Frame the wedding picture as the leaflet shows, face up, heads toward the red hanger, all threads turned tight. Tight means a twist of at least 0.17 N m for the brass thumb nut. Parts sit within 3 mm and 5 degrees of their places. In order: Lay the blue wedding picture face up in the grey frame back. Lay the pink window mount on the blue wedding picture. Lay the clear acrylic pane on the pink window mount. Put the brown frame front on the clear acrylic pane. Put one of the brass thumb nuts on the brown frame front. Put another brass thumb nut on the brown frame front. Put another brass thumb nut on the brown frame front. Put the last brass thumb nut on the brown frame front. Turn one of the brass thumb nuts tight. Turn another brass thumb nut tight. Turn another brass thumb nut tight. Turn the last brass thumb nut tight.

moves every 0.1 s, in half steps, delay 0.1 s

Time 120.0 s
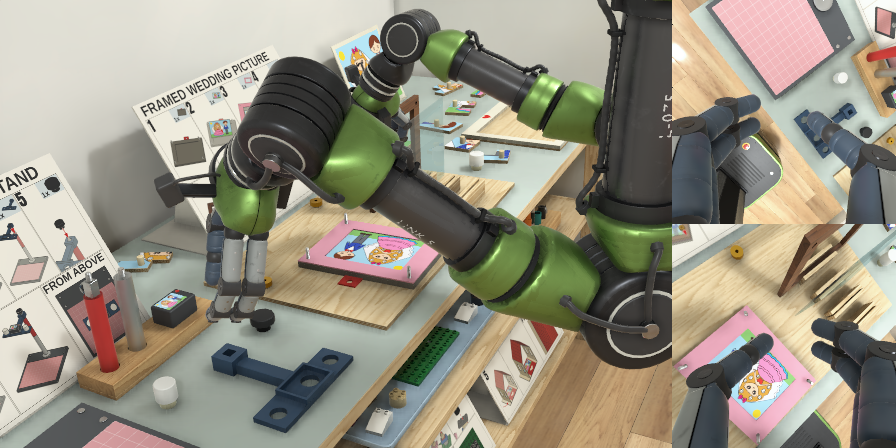C526 R510627588498586551593484532034t500482647i512533646m488533647e599604523 L463606433466594506470483594042t500530646i512471647m488471647e558606417

R576460609480552561500
R581474608481554559500
R583486609482556557500
R580502604480554555500
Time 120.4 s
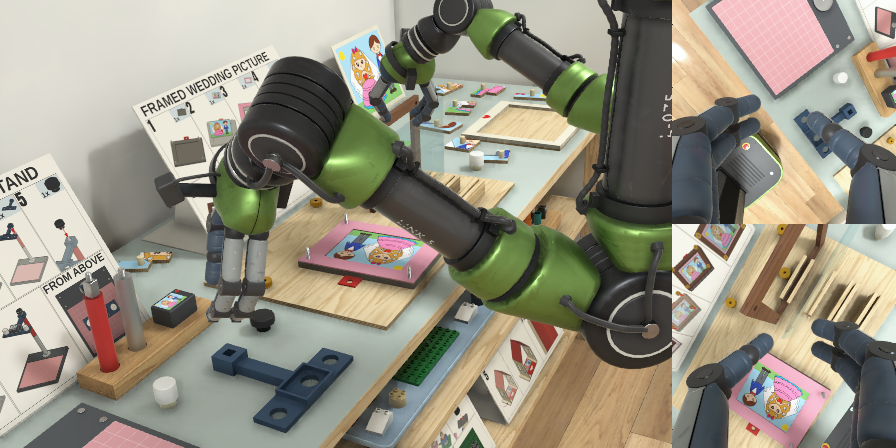C526 R522621606482588544598520502034t500482647i512533646m488532647e606605523 L463606433466594506470483594042t500530646i512471647m488471647e558606417

R572514597481552553500
R556522579483542545500
R541524562487534534500
R524518535493520521500
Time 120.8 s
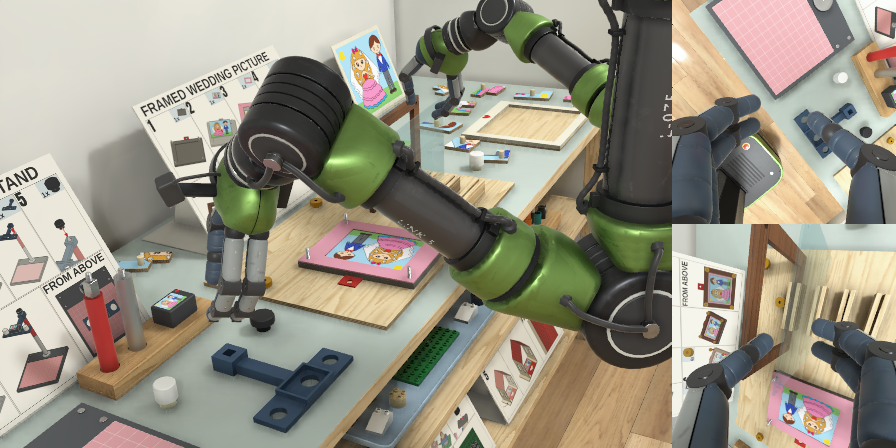C526 R532623620469586541587543475034t500482647i512533646m488532647e609606522 L463606433466594506470483594042t500530646i512471647m488471647e558606417

R512508516497510510500
hold
hold
hold
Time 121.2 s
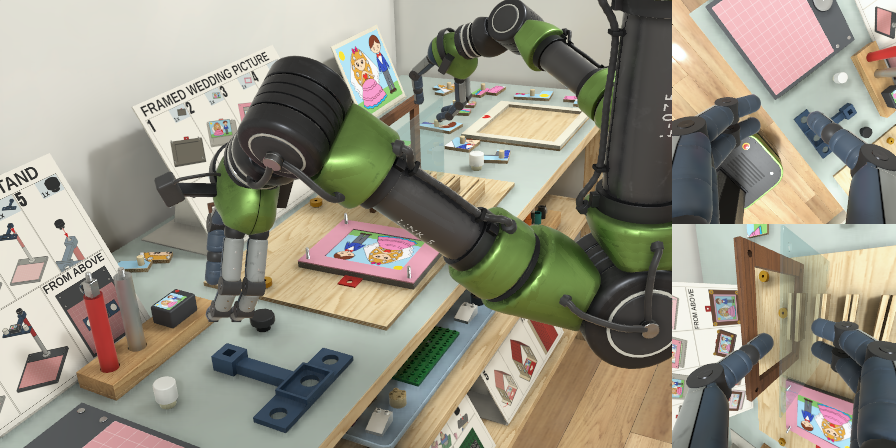C526 R535625625465584541580549466034t500482647i512533646m488532647e609606522 L463606433466594506470483594042t500530646i512471647m488471647e558606417

hold
hold
R501500496
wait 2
R501498498
hold
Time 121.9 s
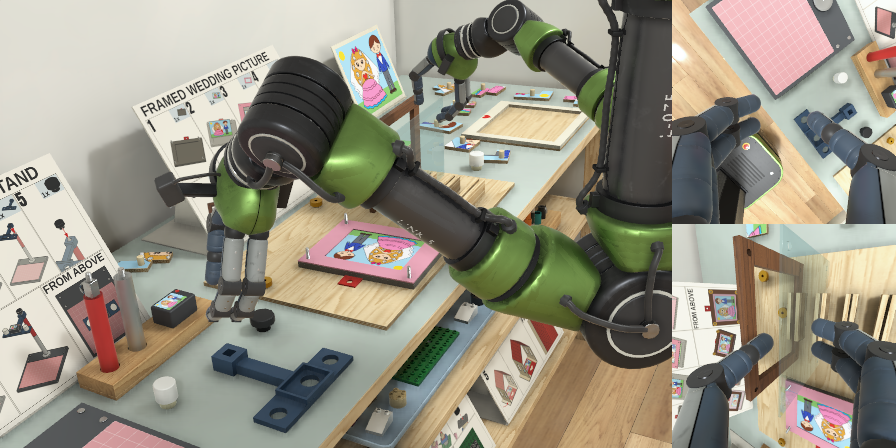C526 R535625625465584541580549466034t500482647i512533646m488532647e609606522 L463606433466594506470483594042t500530646i512471647m488471647e558606417

hold
Rt500488498i500491502m500490501
Rt500487499i500483496m500483496
Rt500486499i500483496m500483496
Rt500486499i500483495m500483495
Ri500484493m500484493
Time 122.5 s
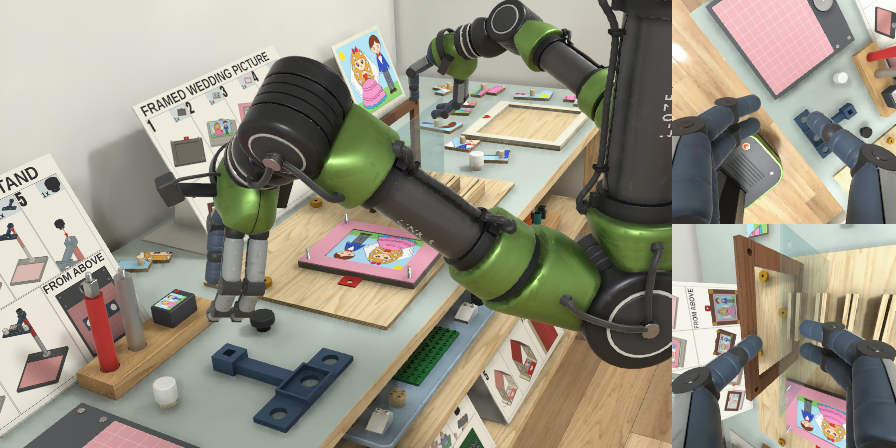C526 R535625625465584541580549466032t500470646i512519644m488519644e609606522 L463606433466594506470483594042t500530646i512471647m488471647e558606417

Ri500484493m500484493
Ri500485492m500485492
Ri500486491m500486491
Ri500486490m500486490
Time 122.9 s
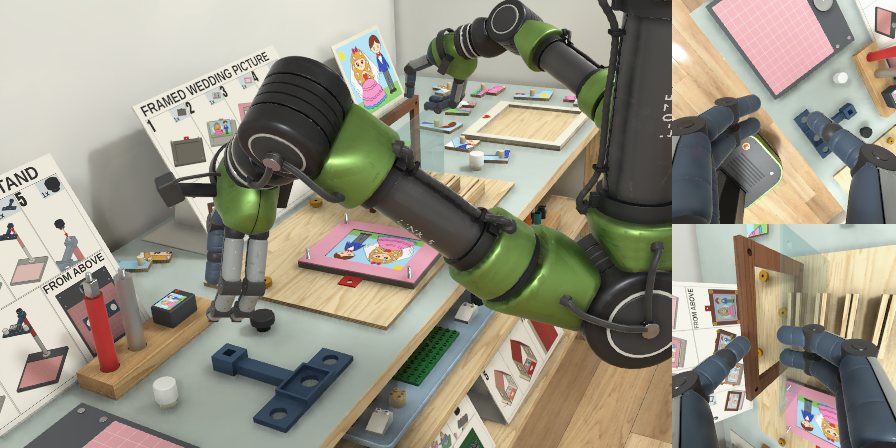C526 R535625625465584541580549466024t500460645i512501637m488501637e609606522 L463606433466594506470483594042t500530646i512471647m488471647e558606417

Ri500487490m500488490
Ri500491491m500491491
Ri500494492m500494492
Ri500497493m500497493
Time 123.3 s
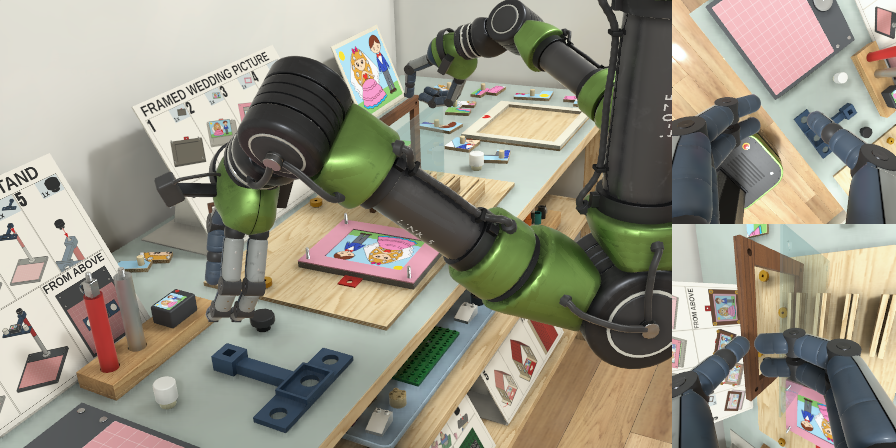C526 R535625625465584541580549466008t500460645i512485624m488485624e609606522 L463606433466594506470483594042t500530646i512471647m488471647e558606417

Ri500498494m500498494
R503508499i500499497
R502528501
R504544501
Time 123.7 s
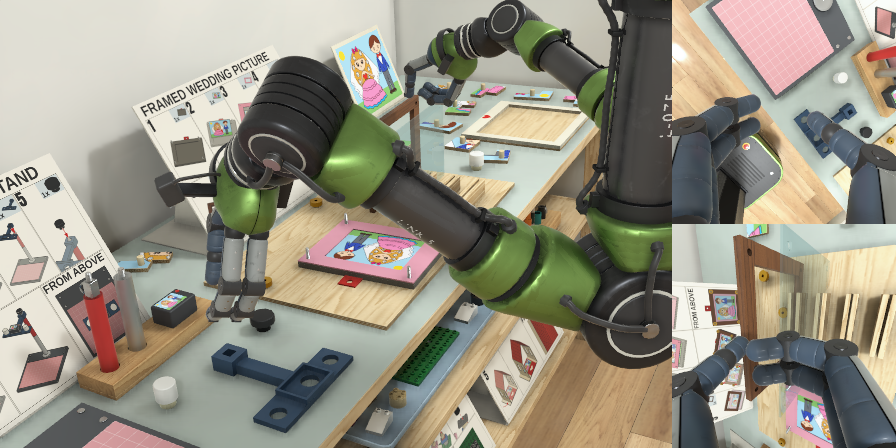C526 R535626625465584541580549466006t500460645i512483618m488482617e610606522 L463606433466594506470483594042t500530646i512471647m488471647e558606417

R502548501500502500500
R502546501
R500542500
R500540500
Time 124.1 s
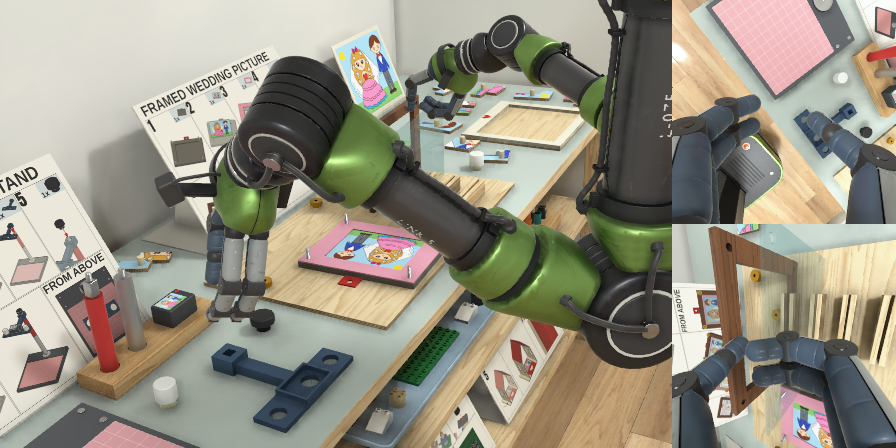C526 R535634625466584541580549465006t500460645i512482618m488482617e610606521 L463606433466594506470483594042t500530646i512471647m488471647e558606417

R497534501
R497526501
hold
hold
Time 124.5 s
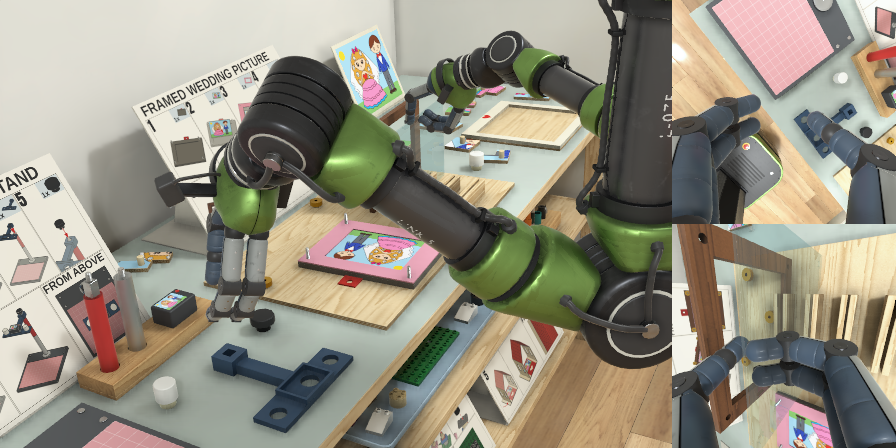C526 R535640625466584541580549465006t500460645i512482618m488482617e610606521 L463606433466594506470483594042t500530646i512471647m488471647e558606417

hold
hold
Rt500517500
Rt500516501
Rt500521497
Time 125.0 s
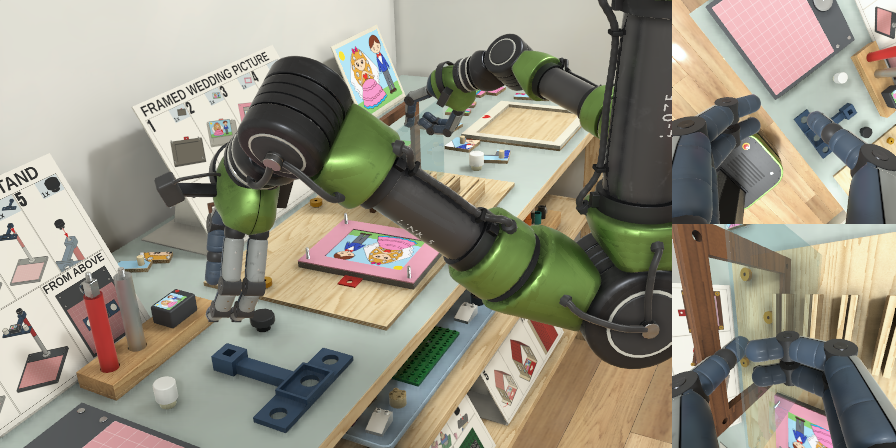C526 R534640625466584541580549465000t500467646i512482618m488482617e610606521 L463606433466594506470483594042t500530646i512471647m488471647e558606417

Rt500521495
Rt500524491
Rt500524490i500498499m500498500
Rt500523490i500496499m500496500
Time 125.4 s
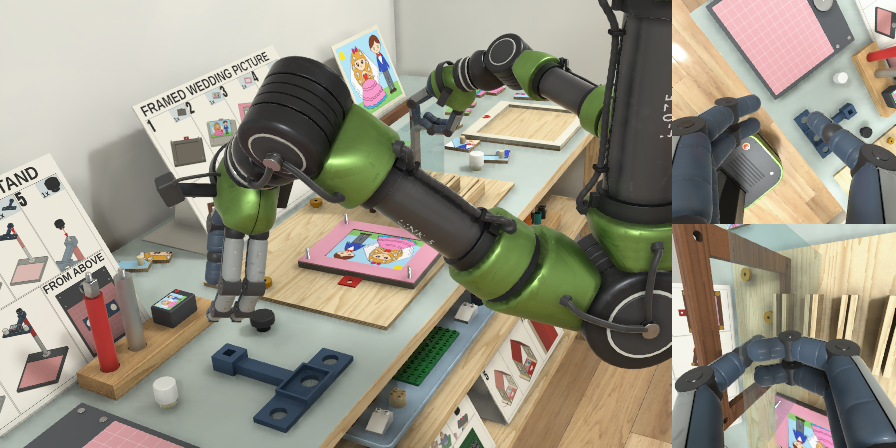C526 R534640625466584541580549465000t500479644i512485618m488485617e610606521 L463606433466594506470483594042t500530646i512471647m488471647e558606417

Rt500523489i500493498m500494500
Ri500492499m500492499
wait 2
R501476498
R500450500
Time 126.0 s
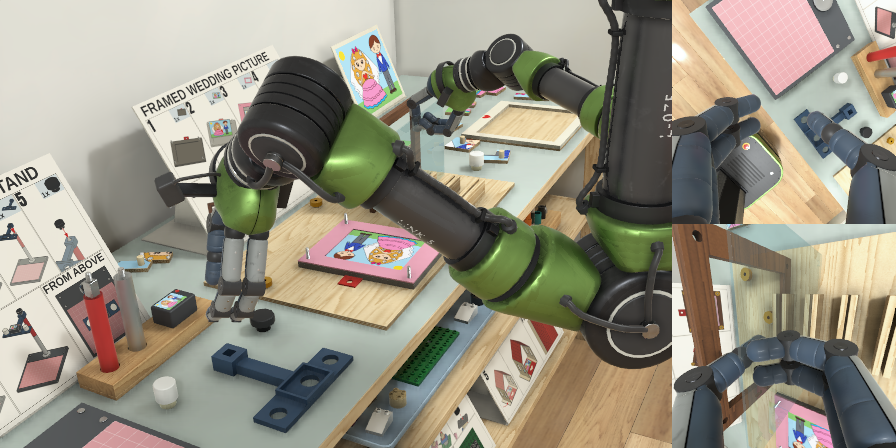C526 R535640625466584541580549465000t500477645i512483618m488483618e610606521 L463606433466594506470483594042t500530646i512471647m488471647e558606417

R500424500
R501416496499498497500
R497428482495488490500
R490448465490476478500
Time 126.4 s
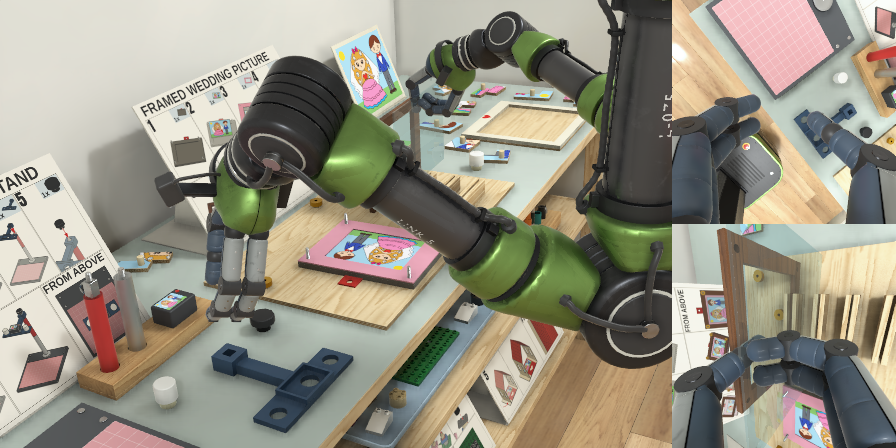C526 R534627625467585540581548466000t500477645i512483618m488483618e609606523 L463606433466594506470483594042t500530646i512471647m488471647e558606417

R482472444486462464500
R478488430483454455500
R476496419483450448500
R478502413484448445500
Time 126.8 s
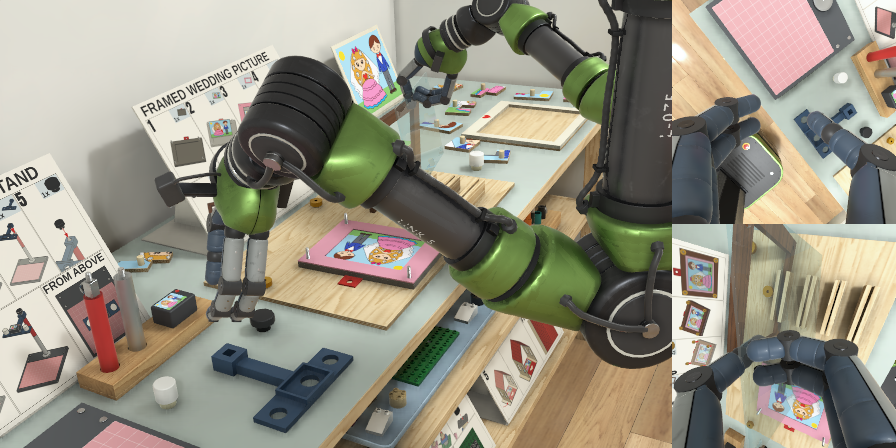C526 R531625614479594526595525484000t500477645i512483618m488483618e604604529 L463606433466594506470483594042t500530646i512471647m488471647e558606417

R479504409489448442500
R480508405494448441500
R476510406498448442500
R474514405504446442500
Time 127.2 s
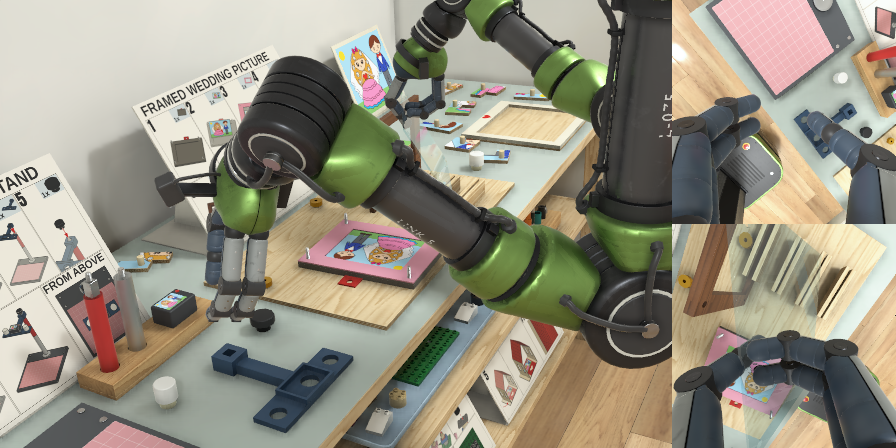C526 R528626601502598520600497509000t500477645i512483618m488483618e599603532 L463606433466594506470483594042t500530646i512471647m488471647e558606417

R469518406508446444500
R465524407511446445500
R458530409515446448500
R454540409518446449500
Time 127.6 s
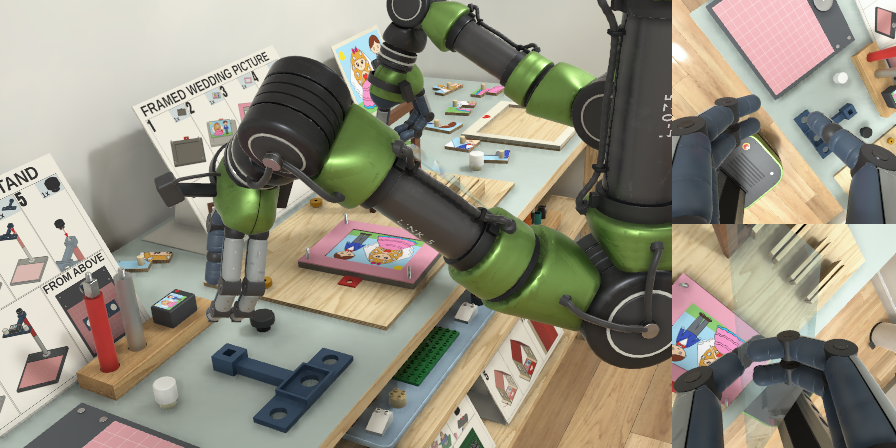C526 R522630584528591531583461540000t500477645i512483618m488483618e589601529 L463606433466594506470483594042t500530646i512471647m488471647e558606417

R445550411522444450500
R438560413525444454500
R429572414529444457500
R424578417532444460500
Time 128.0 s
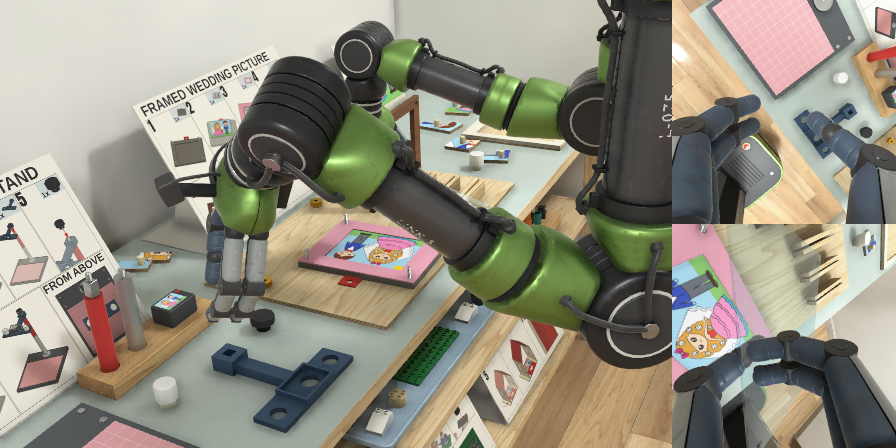C526 R514638572538578550557438554000t500477645i512483618m488483618e583600525 L463606433466594506470483594042t500530646i512471647m488471647e558606417

R427582426534444467500
R434580437532446472500
R450568454527452481500
R466554468521462488500
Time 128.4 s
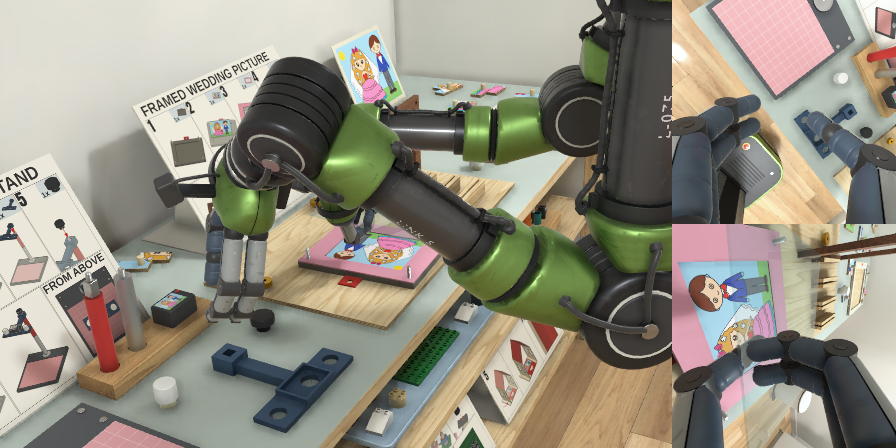C526 R501652561531557576522418552000t500477645i512483618m488483618e573596517 L463607433466594506470483594042t500530646i512471647m488471647e558606417

R480532483513476494500
hold
hold
hold
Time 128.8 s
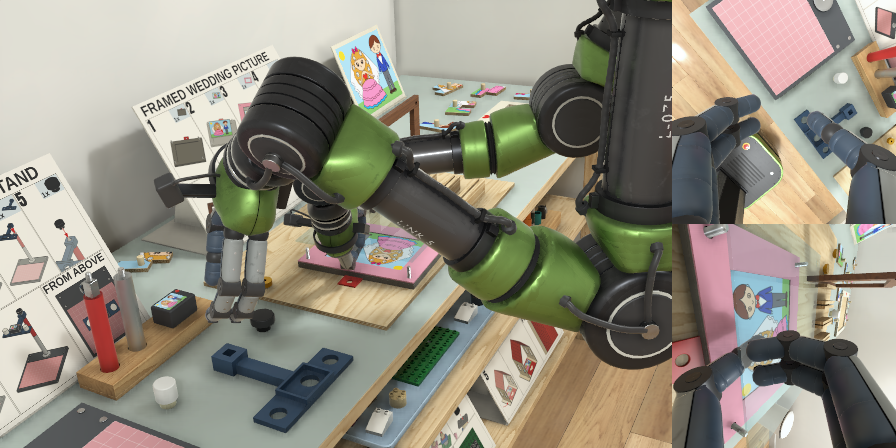C526 R498656559524551582514414549000t500477645i512483618m488483617e571595515 L463607433466594506470483594042t500530646i512471647m488471647e558606417

hold
hold
hold
R504498501
hold
hold
R504498501
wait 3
R503504499
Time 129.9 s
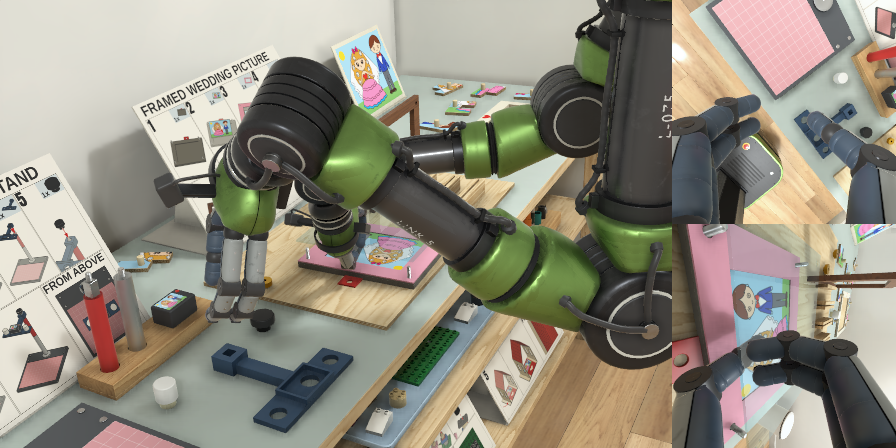C526 R498656559524552582515414549000t500477645i512483618m488483617e572596515 L463607433466594506470483594042t500530646i512471647m488471647e558606417

R501510498
R501512498
R500512500499500502500
R502510501495500503500
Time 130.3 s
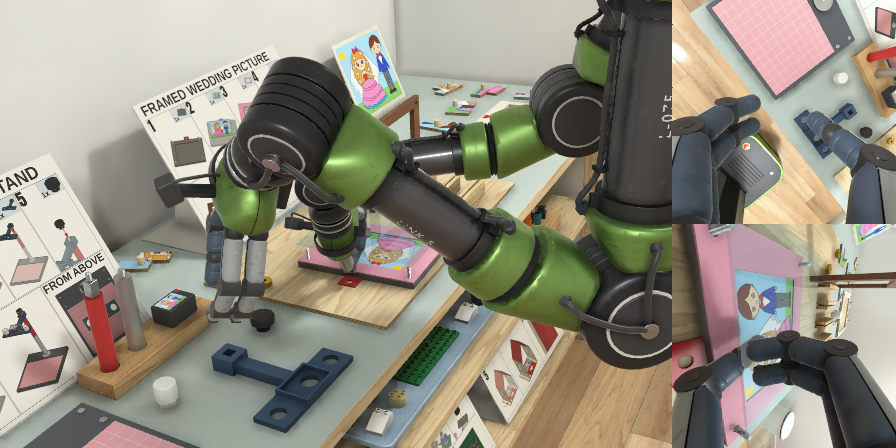C526 R498658559524552582515414549000t500477645i512483618m488483617e571595515 L463607433466594506470483594042t500530646i512471647m488471647e558606417

R503510503492500506500
R503508503489500507500
R505508504487500506500
R503504503490498505500
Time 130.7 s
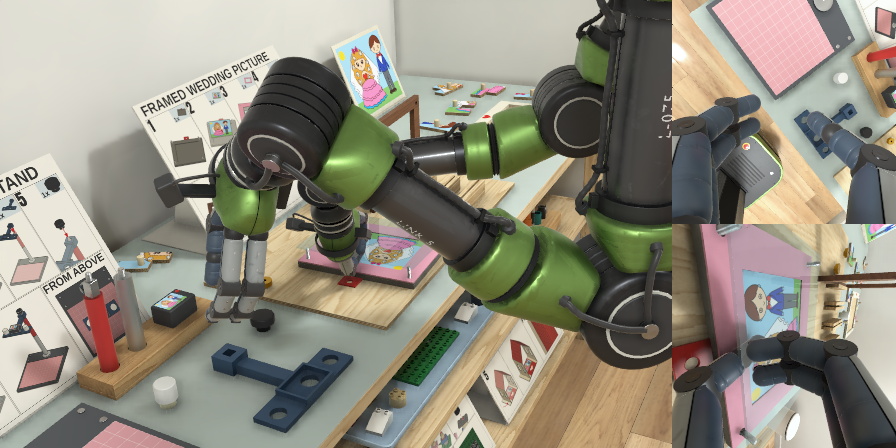C526 R498660559522557579517418554000t500477645i512483618m488483617e573596516 L463607433466594506470483594042t500530646i512471647m488471647e558606417

hold
hold
hold
Rt500502499i500504507m500504507
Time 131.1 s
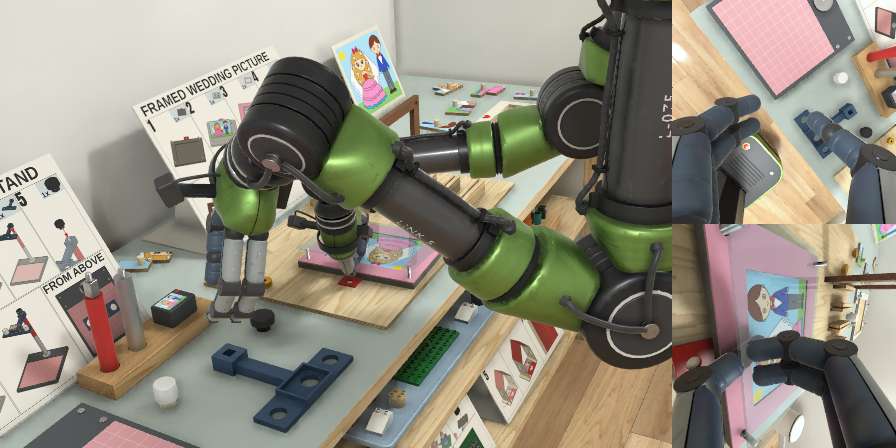C526 R498661559521559578518419556000t500477645i512483618m488483617e574597516 L463607433466594506470483594042t500530646i512471647m488471647e558606417

Rt500499500i500510511m500510511
Rt500501500i500511511m500511511
Ri500512511m500512511
R503500499i500513510m500513510
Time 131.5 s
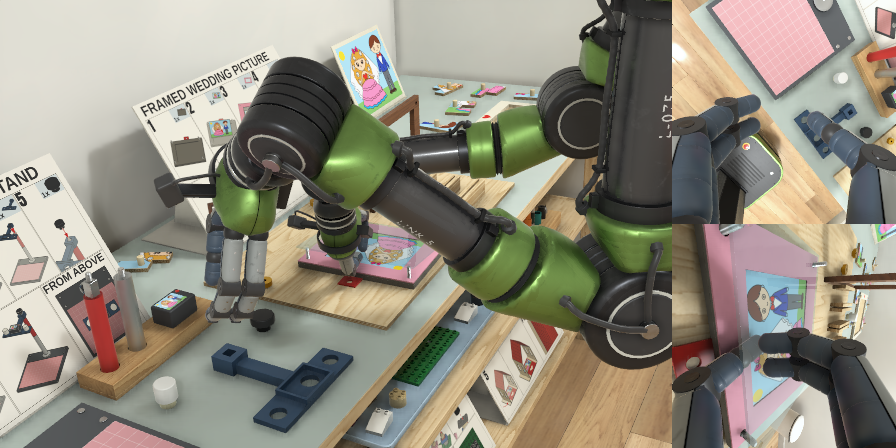C526 R498661559521559578518419556000t500476645i512493629m488493628e574597516 L463607433466594506470483594042t500530646i512471647m488471647e558606417

Ri500514509m500514509
Ri500515508m500515508
Ri500515507m500515507
R502498501i500516506m500516506
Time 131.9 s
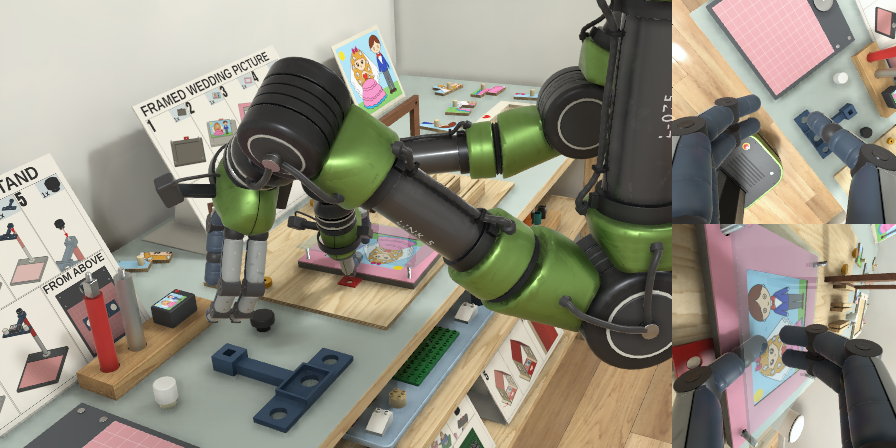C526 R498661559521559578518419556016t500476645i512509639m488509639e574597516 L463607433466594506470483594042t500530646i512471647m488471647e558606417

Ri500517506m500516506
Ri500517505m500517505
Ri500512503m500513504
Rm500509502
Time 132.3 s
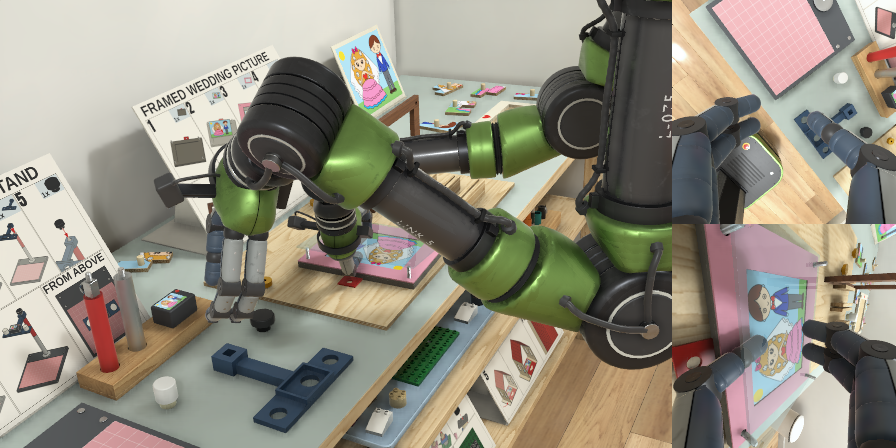C526 R498661559521559578518419556035t500476645i512528646m488528646e574597516 L463607433466594506470483594042t500530646i512471647m488471647e558606417

hold
R501498496
R497498491
R493498483
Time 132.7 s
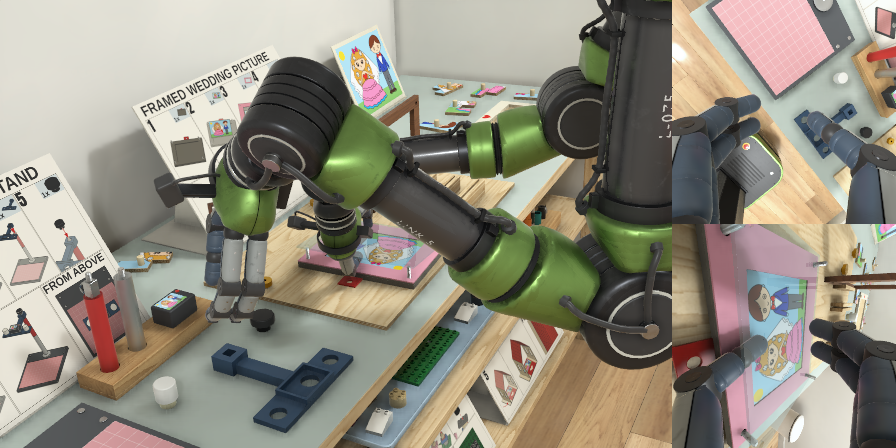C526 R498661559521559578518419556038t500476645i512531646m488532647e574597516 L463607433466594506470483594042t500530646i512471647m488471647e558606417

R492498480
R490500478
R492500479
R492498479
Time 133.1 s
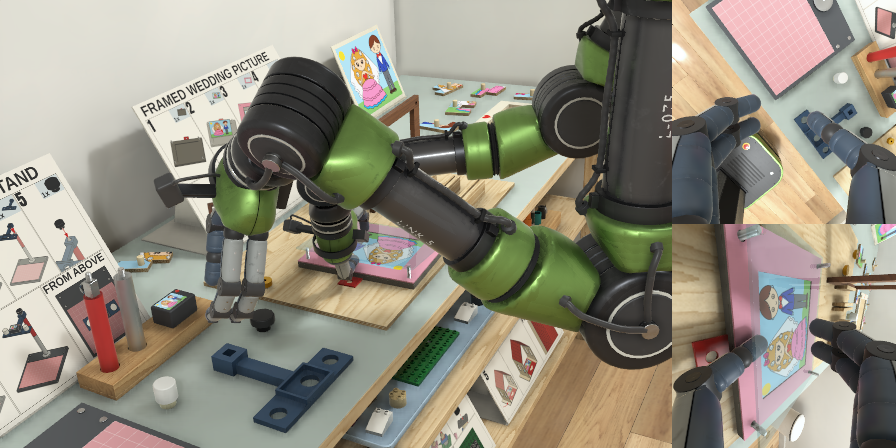C526 R496661556521559578518419556038t500476645i512531646m488532647e572596516 L463607433466594506470483594042t500530646i512471647m488471647e558606417

R492498479
R492500480
R493502483
R492504485
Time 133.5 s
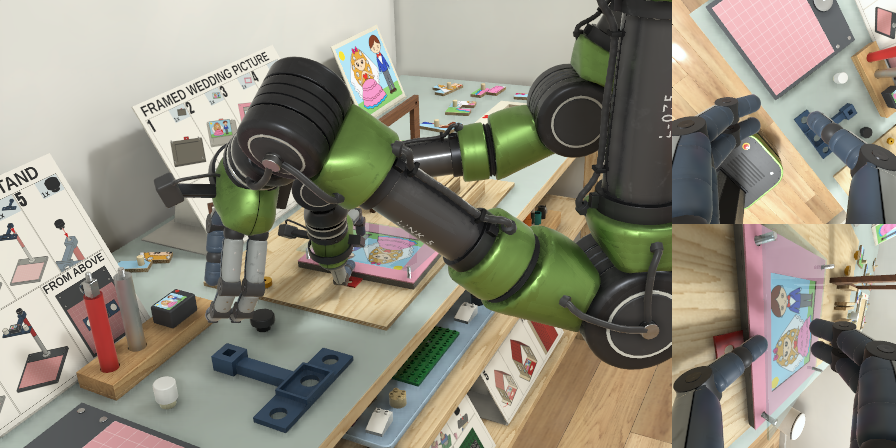C526 R494661552521559578518419556038t500476645i512531646m488532647e570595514 L463607433466594506470483594042t500530646i512471647m488471647e558606417

R494506486
R493500483
R489490475
R488466477499504504500i500501500
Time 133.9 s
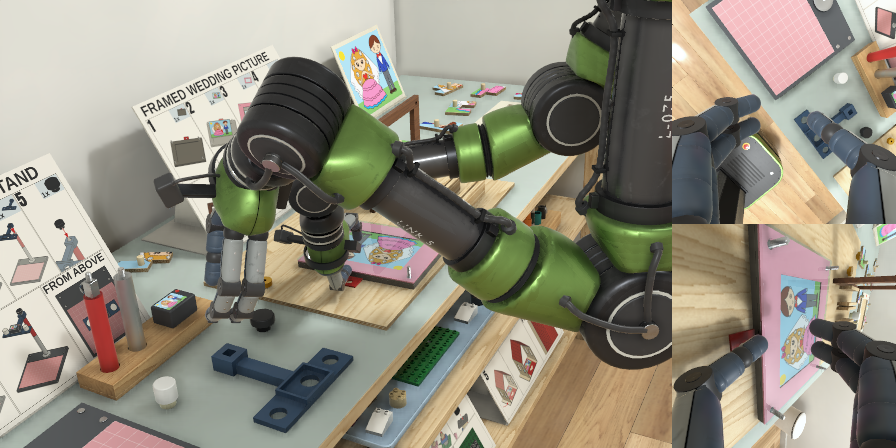C526 R493661549521559578518419556038t500477645i512531646m488532647e568594513 L463607433466594506470483594042t500530646i512471647m488471647e558606417

R491434489498508508500i500502500
R500414521495520522500
R513412565493536540500
R524420600491550554500
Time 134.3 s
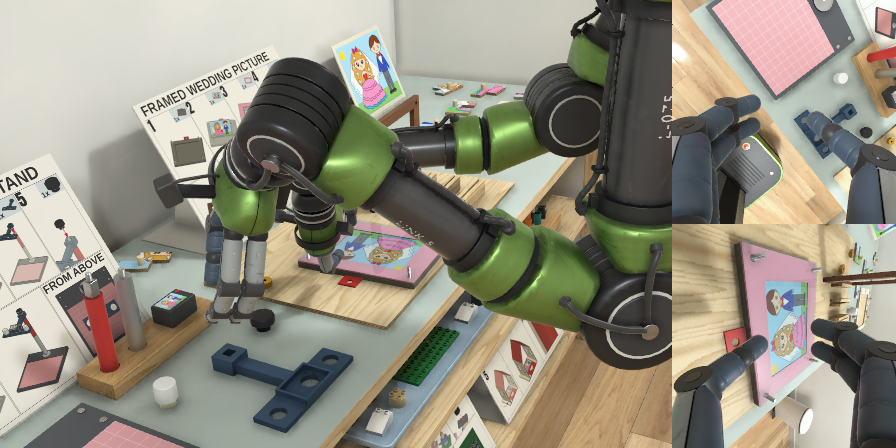C526 R491650550522563575532423556038t500477645i512532646m488532647e571595514 L463607433466594506470483594042t500530646i512471647m488471647e558606417

R532426622491554562500
R537428625492554563500
R539430626493552561500
R542430623495552561500
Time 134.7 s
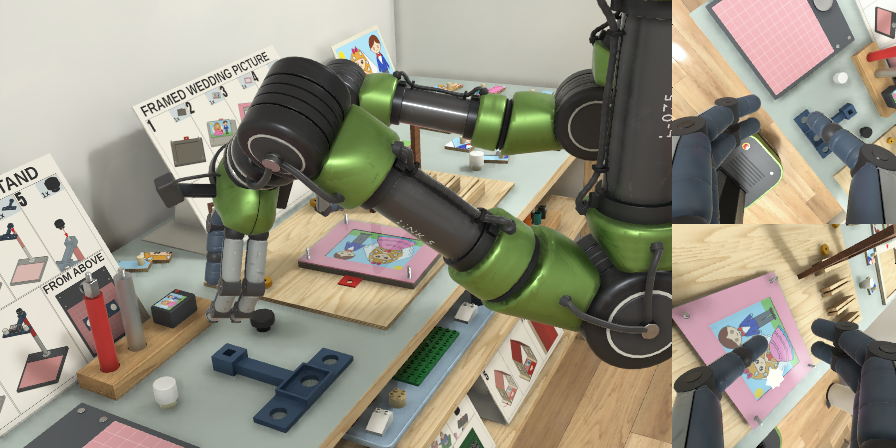C526 R496640568520573565567441545038t500477645i512532646m488532647e579599519 L463606433466594506470483594042t500530646i512471647m488471647e558606417

R545432622496550559500
R549434621498548558500
R553438622499546556500
R557444623499546556500
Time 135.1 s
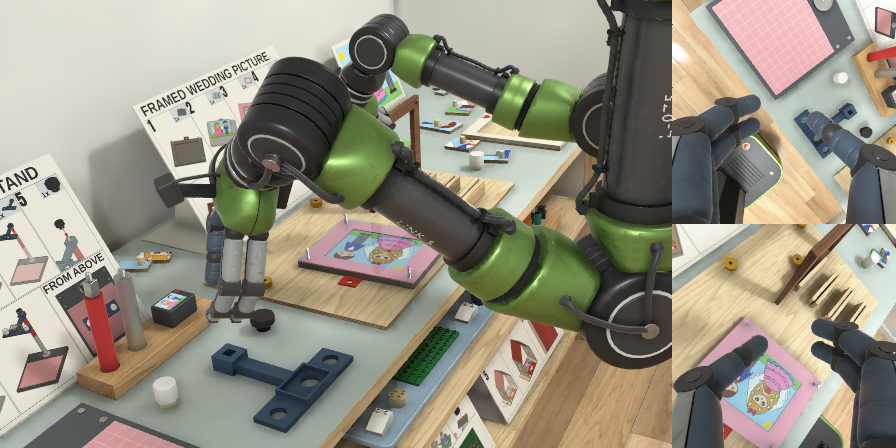C526 R504628590510581558594474520038t500477645i512532646m488532647e590602525 L463606433466594506470483594042t500530646i512471647m488471647e558606417

R561452625499548554500
R565464624497548554500
R569478625496548551500
R570494623495546549500
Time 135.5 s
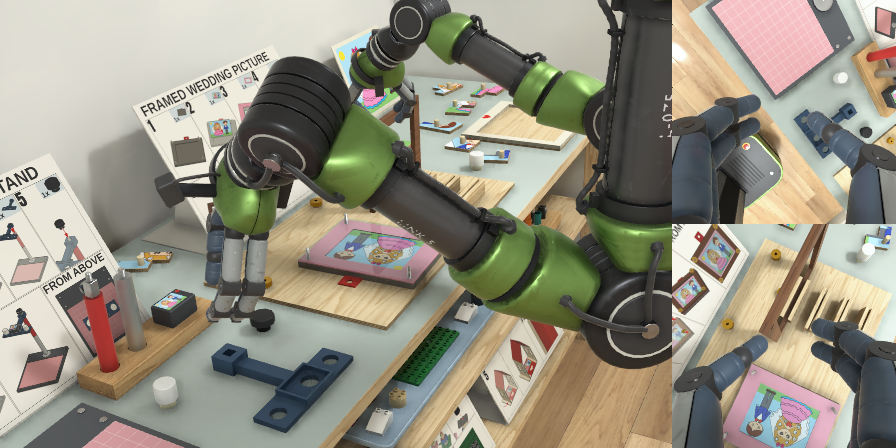C526 R514621611500584555600505493038t500477645i512532646m488532647e596603528 L463606433466594506470483594042t500530646i512471647m488471647e558606417

R568510616494544546500
R560520601493538540500
R548524580493532534500
R531522554496522524500
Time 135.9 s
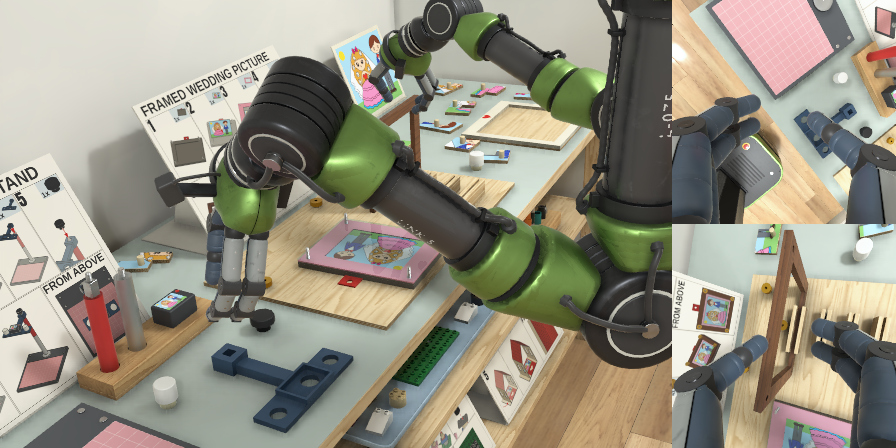C526 R524624629492585552592527470038t500477645i512532646m488532647e599603531 L463606433466594506470483594042t500530646i512471647m488471647e558606417

R518512529
R507504511
R504500501
hold
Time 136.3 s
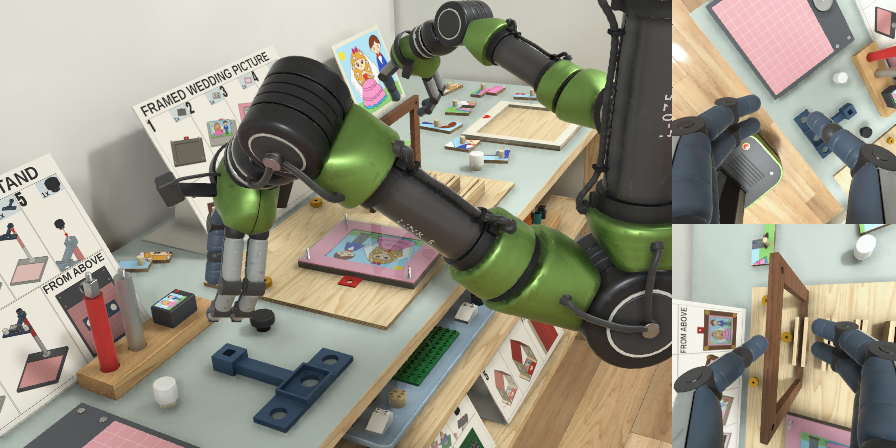C526 R526625633489585552588532465038t500477645i512532646m488532647e600603531 L463606433466594506470483594042t500530646i512471647m488471647e558606417

hold
hold
hold
R501498498
R499498496
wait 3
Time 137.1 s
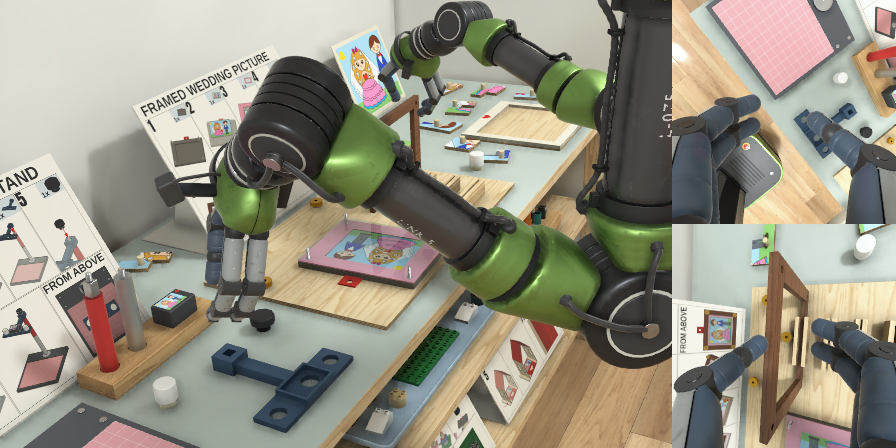C526 R526626632490585552588532466038t500477645i512532646m488532647e600603531 L463606433466594506470483594042t500530646i512471647m488471647e558606417

hold
Rt500479501i500491502m500490501
Ri500483496m500483496
Rt500480501i500483496m500483496
Rt500490500i500483495m500483495
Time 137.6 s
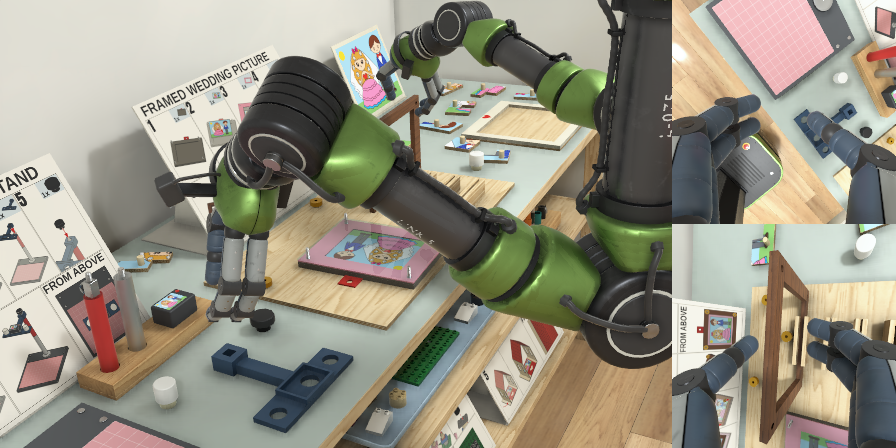C526 R526626632490585552588532466045t500460646i512522645m488521645e600603531 L463606433466594506470483594042t500530646i512471647m488471647e558606417

Ri500484493m500484493
Ri500484493m500484493
Ri500485492m500485492
Ri500486491m500486491
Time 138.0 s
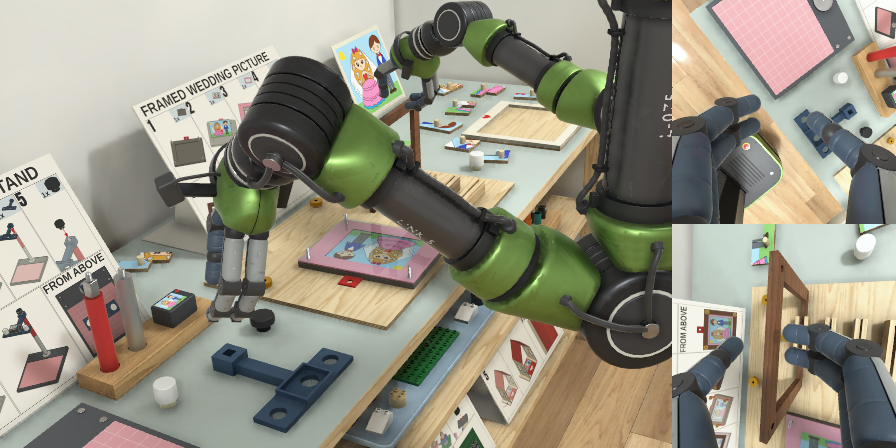C526 R526626632490585552588532466032t500453646i512503638m488503638e600603531 L463606433466594506470483594042t500530646i512471647m488471647e558606417

Ri500486490m500486490
Ri500487490m500488490
Ri500491491m500491491
Ri500494492m500495492
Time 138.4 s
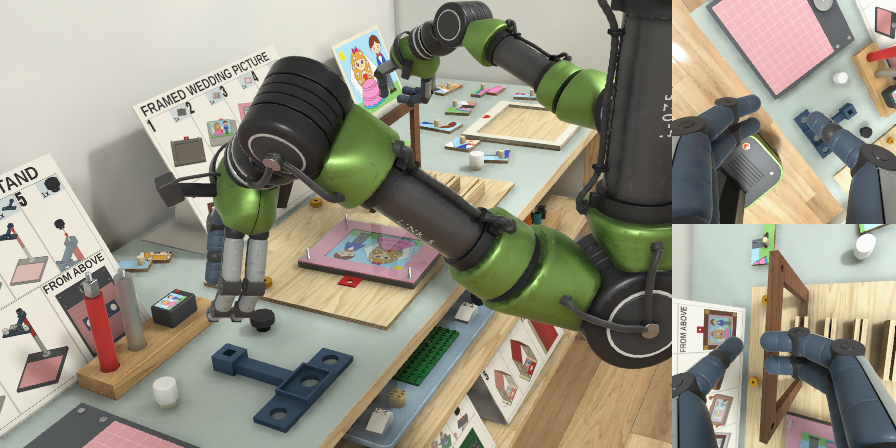C526 R526626632490585552588532466018t500453646i512489628m488488628e600603531 L463606433466594506470483594042t500530646i512471647m488471647e558606417

Ri500497494m500497494
Ri500498495m500498495
R502508501
R502524501
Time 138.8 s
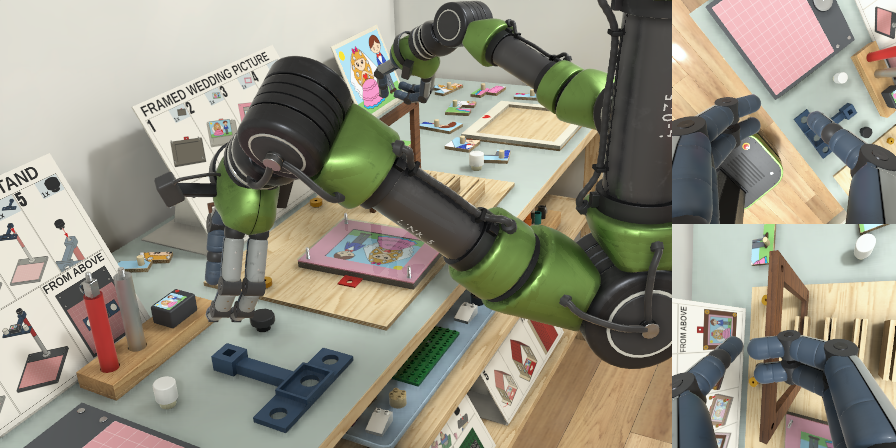C526 R526626632489585552588532466012t500453646i512483619m488483619e600603531 L463606433466594506470483594042t500530646i512471647m488471647e558606417

R504540501498500499500
R502544501
R503544499
R500538500
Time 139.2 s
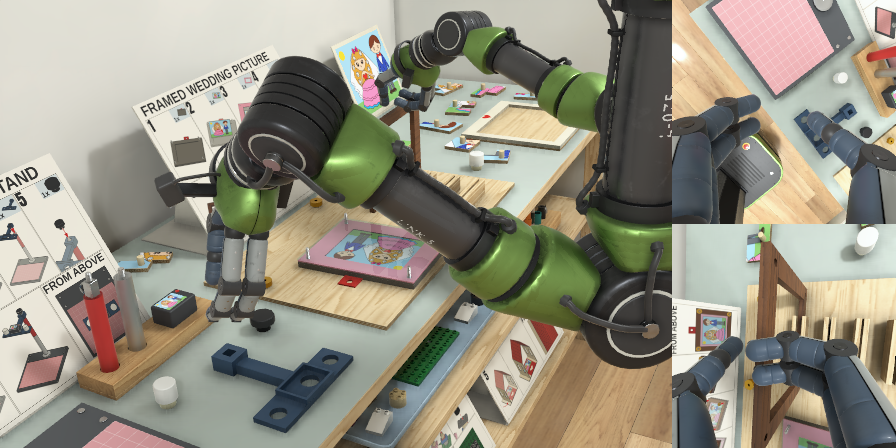C526 R526632632490585551588532465012t500453646i512482618m488482618e600603531 L463606433466594506470483594042t500530646i512471647m488471647e558606417

R500536500
R497528501
R497522501
hold
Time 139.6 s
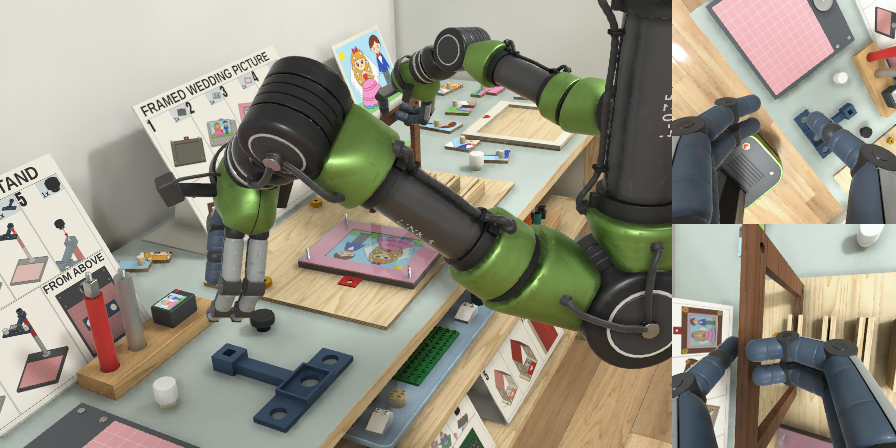C526 R525638633490585551588532465012t500453646i512482618m488482618e600603531 L463606433466594506470483594042t500530646i512471647m488471647e558606417

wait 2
R501498498
hold
Rt500508499
Rt500520500
